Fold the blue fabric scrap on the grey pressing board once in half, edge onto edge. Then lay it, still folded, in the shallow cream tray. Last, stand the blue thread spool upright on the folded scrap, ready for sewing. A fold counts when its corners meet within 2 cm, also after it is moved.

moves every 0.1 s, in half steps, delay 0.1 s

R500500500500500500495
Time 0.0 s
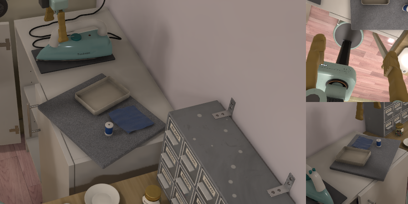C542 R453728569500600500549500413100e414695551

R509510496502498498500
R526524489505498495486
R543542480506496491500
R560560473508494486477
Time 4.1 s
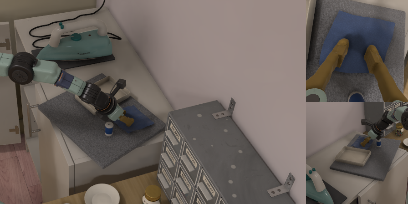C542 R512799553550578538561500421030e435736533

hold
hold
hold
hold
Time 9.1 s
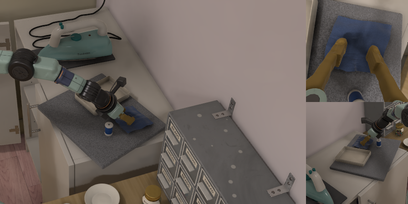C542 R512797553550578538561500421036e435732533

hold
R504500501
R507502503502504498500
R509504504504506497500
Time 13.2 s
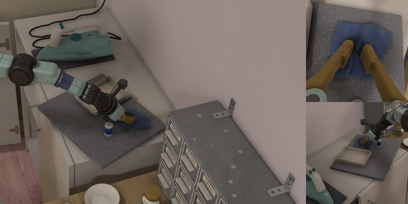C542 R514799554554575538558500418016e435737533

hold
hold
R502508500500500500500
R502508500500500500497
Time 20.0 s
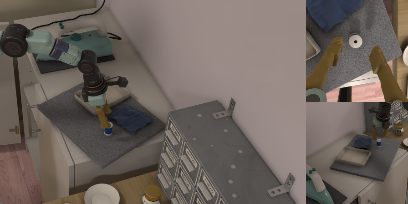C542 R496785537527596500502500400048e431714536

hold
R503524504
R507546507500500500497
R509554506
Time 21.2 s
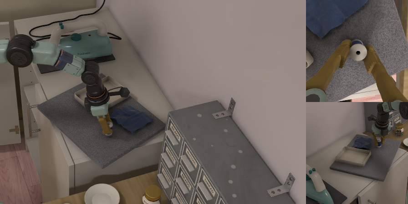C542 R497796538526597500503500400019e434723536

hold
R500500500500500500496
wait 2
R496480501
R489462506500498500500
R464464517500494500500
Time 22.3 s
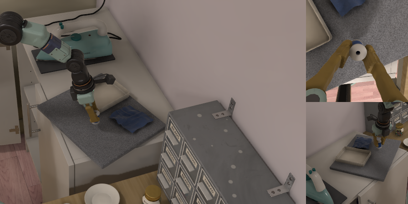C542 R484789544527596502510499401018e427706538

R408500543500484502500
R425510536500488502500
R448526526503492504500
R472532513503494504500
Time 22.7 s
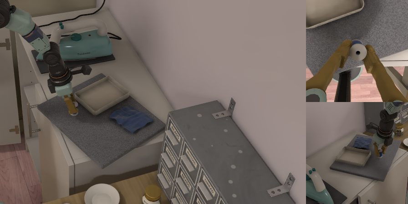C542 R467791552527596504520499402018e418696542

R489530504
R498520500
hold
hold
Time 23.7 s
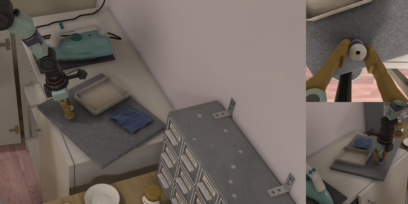C542 R465796553525597506522500402033e420698543

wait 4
R500498500
R496484499
R491464498
R495448497500498498500
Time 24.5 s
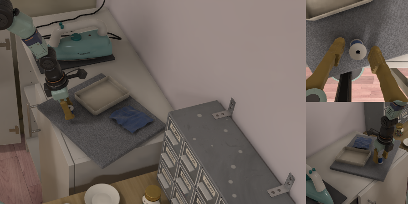C542 R464795553525597506522500402043e419697543

R505442495501494496500
R538458495505486493500
R576482494510478488500
R601498494511474484500
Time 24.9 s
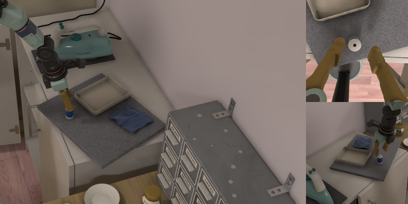C542 R466784552528596509527501404043e414692541

R608502492511472480497
R605508495510474478500
R601516496508474478500
R593526495508476478500
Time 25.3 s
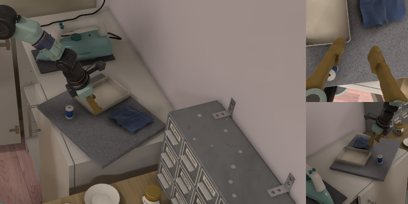C542 R488785551536591522545504411043e424702536

R586538494506480479500
R572540495505484483500
R556536496503488485500
R534524498502492489500
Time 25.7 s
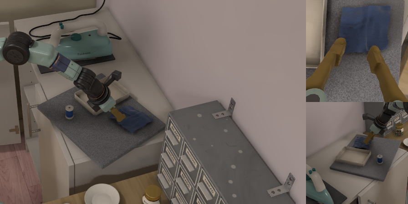C542 R505791550543584533559502419040e433721533

hold
hold
hold
R500502500
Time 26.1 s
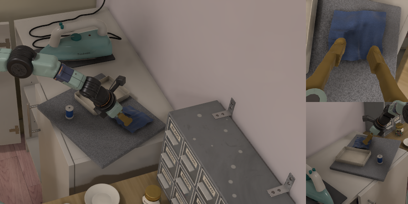C542 R509794550545582535562500421040e435729532

R498506498
R497508496
R498510498
R498510500
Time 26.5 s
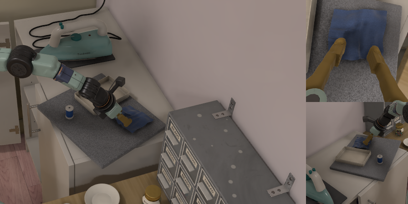C542 R509795550546582535562500421040e435729532

R500510500
R500510500
R500510500
R500510500
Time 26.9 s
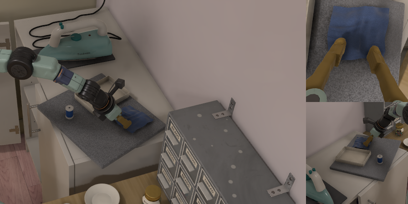C542 R509797550545582535562500421040e435730532

R500510500
R500510500
R500510500
R500500500
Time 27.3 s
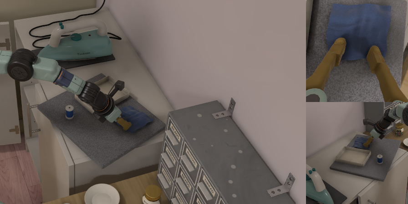C542 R509799550546582535562500421040e435732532

hold
hold
hold
hold
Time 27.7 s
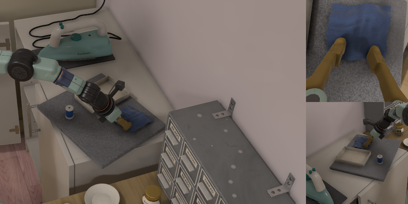C542 R509799550545582535562500421040e435732531

hold
R498500498500500502507
R491500494498500502512
R481500487497500505500
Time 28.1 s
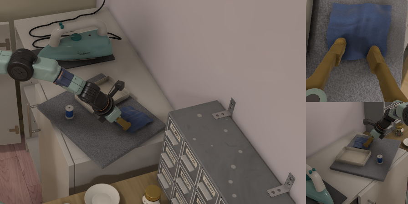C542 R509799549545582535562500421040e435732531

R472500481493500507500
R463500474492500512500
R454500470490500514500
R449502467489500516500
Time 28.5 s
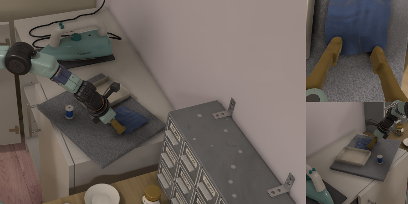C542 R502799545540586531561500421052e434725530

R447502465487500517500
R446502463487500517500
R446502463487500517500
R449502467489500516500
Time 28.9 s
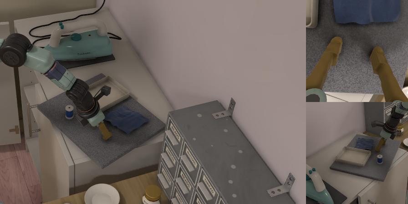C542 R491799537530593523561500421052e432717529

R454502470488500514500
R461502475490500512500
R470502479492500510500
R484500489495500507500
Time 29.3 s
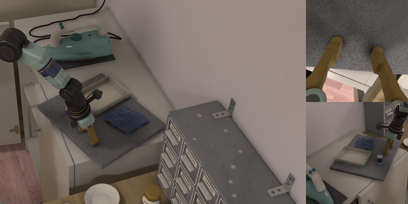C542 R482800532522596516561500421052e430712528

hold
R500500500
hold
hold
R516490511503504495495
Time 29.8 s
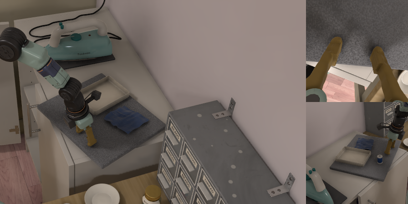C542 R481800531520597515561500421052e429711528

R535480526506508491488
R556472540510514486500
R571470552512516479481
R578476559512518475500
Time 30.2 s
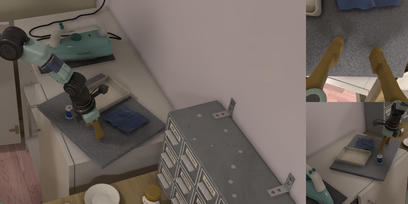C542 R489795537528594518555499417037e430712530

R580484560512520475494
R582490560514520475500
R580496559513518473496
R573506554514516475500
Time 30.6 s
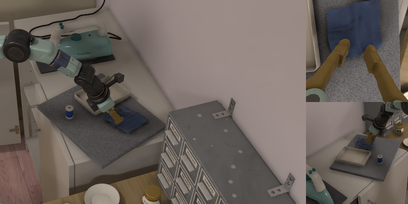C542 R506792549546586521543499410023e432718535

R563516545512514479500
R542526529508510486500
R521530512
R502520502500500500500
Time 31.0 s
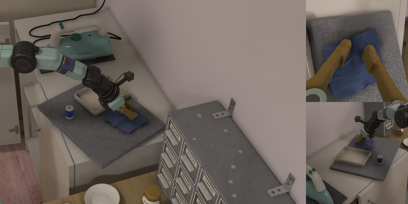C542 R517796557557579521535500406023e435731540

R491510494499500504500
R481502487496500509500
R474500482495500515500
R468502479493500518500
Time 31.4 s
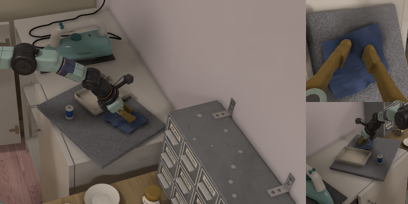C542 R514798556554582520535500406023e435733540

R468502479493500518500
R470502481493500518500
R475502484495500515500
R484500491496500509500
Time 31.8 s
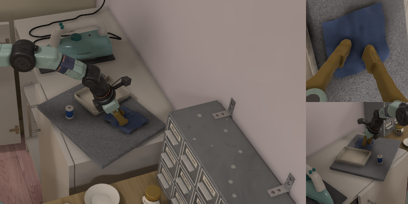C542 R508799552543589516535500406023e435729539

R493500497499500504500
hold
hold
hold
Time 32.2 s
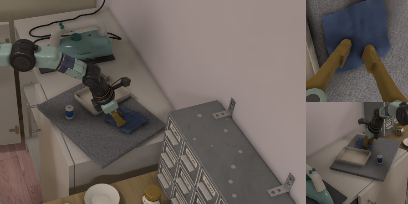C542 R506799551540590515535500406023e435729539

hold
R502504500
R502506500
hold
R500504500
R498504498
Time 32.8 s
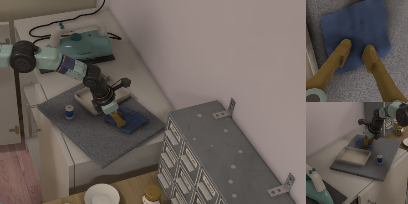C542 R507799551540590515535500406022e435730539

R493504495499500504500
R488506492497500507500
R484508489498500509500
R481508487498500509500
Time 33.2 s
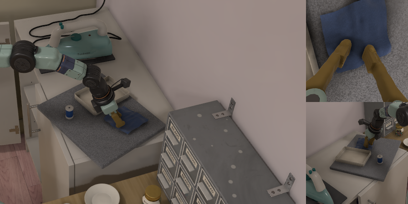C542 R506800550539591514535500406022e435729538

R481510485496500509500
R481512487496500511500
R484512489
hold
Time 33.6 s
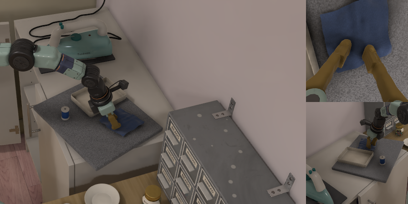C542 R502800548534593512535500406022e435728538

hold
hold
R500490502
R507472505500498498494
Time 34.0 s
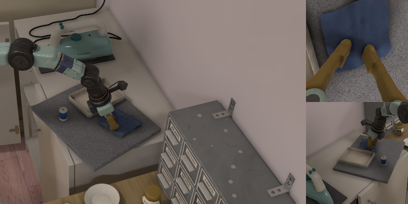C542 R501800547532594512535500406022e435727537

R526466518504498487496
R538474530510500476491
R550486538513500469500
R552496539513500469496
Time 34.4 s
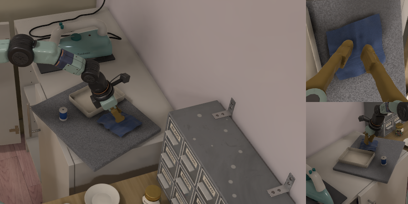C542 R507794551543589516535500406016e434724538

R542514531508500476500
R528528517505500485500
R514522510
R505508503
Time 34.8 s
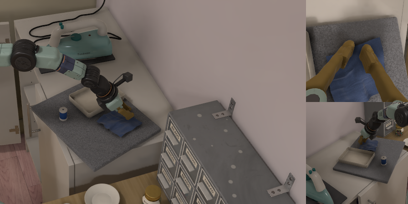C542 R514797557555581521536500407012e435730540

hold
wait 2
R500502498
R497504494
R495506493
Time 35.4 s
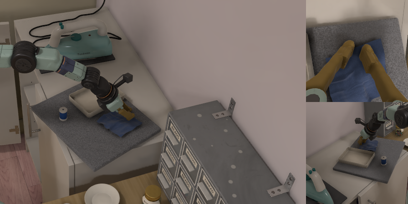C542 R515798557555581521536500407012e435731540

R497506496
R500508498
R500508500
R500506500
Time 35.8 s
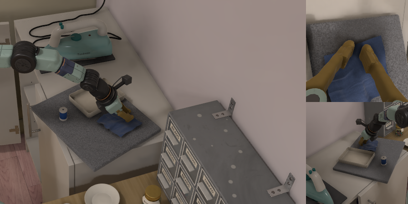C542 R514799556555581521536500407012e435731540

R500500500
hold
hold
hold
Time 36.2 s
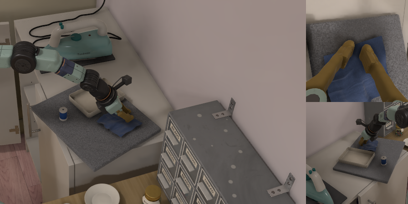C542 R514799556555581521536500407012e435731540

hold
hold
R495500497498500502500
R491500494497500507504
R484500489496500511500
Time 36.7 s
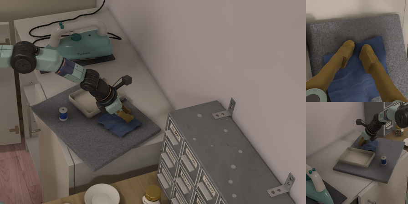C542 R514799556555581521536500407012e435731539

R481500483496500513507
R476500480495500515500
R474502478493500518505
R472502479493502518500
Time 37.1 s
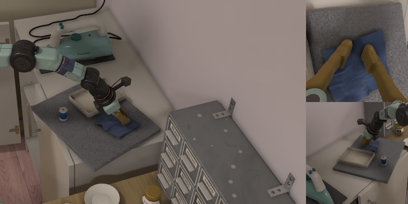C542 R510799553547586518536500407019e435729539

R472502481493502518504
R472502481493500518500
R470502479493500520503
R469502477493500520500
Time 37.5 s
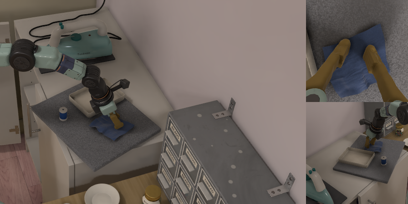C542 R504800549536592513535500406026e435728538

R471502477493500518503
R472502479493500518500
R472502481493500518500
R474502482493500518500
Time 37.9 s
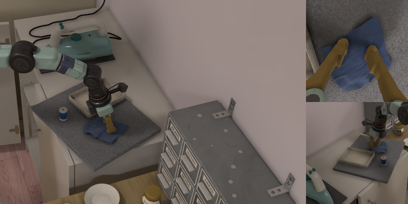C542 R498800544524597509535500406032e435729537

R479502484495500515500
R486500490
R495500497498500502503
hold
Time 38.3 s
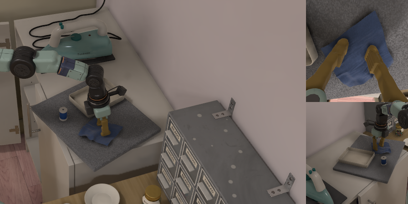C542 R494800541514599505535500406032e435733536

R500500500
hold
hold
hold
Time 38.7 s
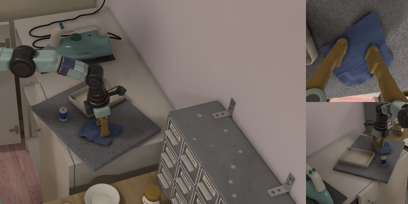C542 R494800541514599505535500406035e435732536

hold
R498476500502504502500
R496456499502512502500
R491458498502522502500
R489472498503532506500
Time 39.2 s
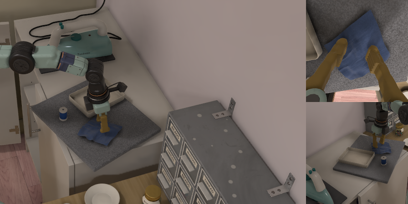C542 R493794540514599505529501404035e435729536

R489484498501536506500
R489490496501538508500
R489492496501540506500
R489494498501540506497
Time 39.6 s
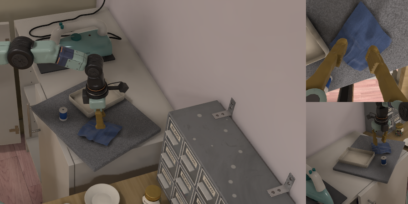C542 R491791540511599503503503400035e434725536

R489492498501538506500
R489492498501538506500
R489492496501540506500
R489492498501538506500
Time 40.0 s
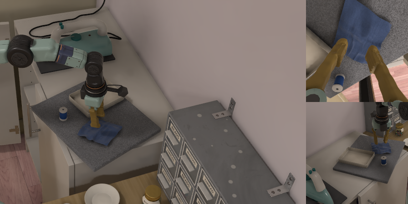C542 R489789539507600501474503403032e434724537

R491494498501530504500
R494496499500522502500
R496498499498514502500
hold
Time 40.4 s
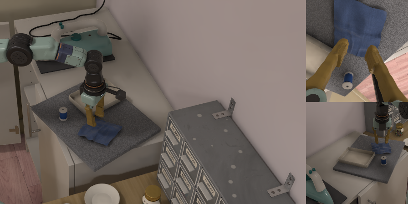C542 R487788539505600500455503411032e434722537

hold
hold
R500516500500498500500
R500532500498498500497
R502540502496498501500
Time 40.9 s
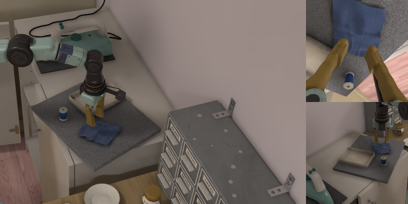C542 R487789539504600500454502411032e434724537

R502536502
R500522500498500498500
hold
hold
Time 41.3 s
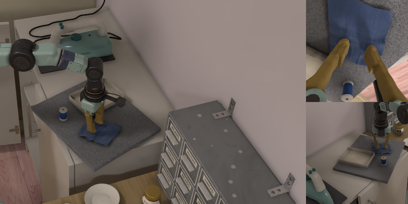C542 R487796539504600498455500411029e435727538

hold
hold
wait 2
R500502500
R500506502
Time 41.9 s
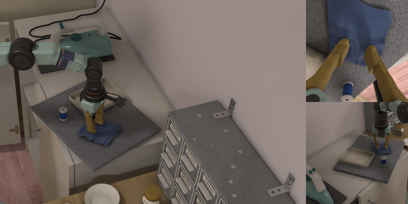C542 R487796539505600497455500411029e434727538

R502510502
R502512500
R500512500
R500510500
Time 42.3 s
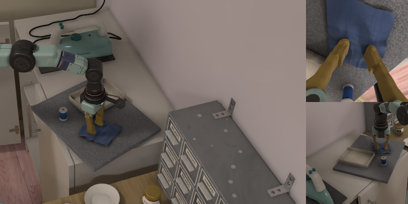C542 R487798539505600497455500411029e435729538

R500510500
R500510500
R500510500
R500510500
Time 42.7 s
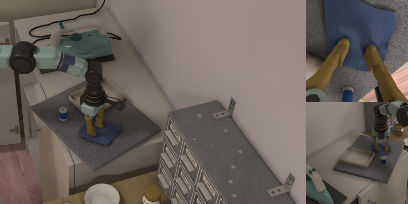C542 R487800539505600497455500411029e435730538

R500500500
hold
hold
hold
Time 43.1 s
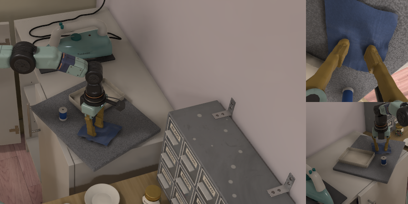C542 R487800539505600497455500411029e435730538

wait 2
R500504500
R500506500500500500491
R500508500
hold
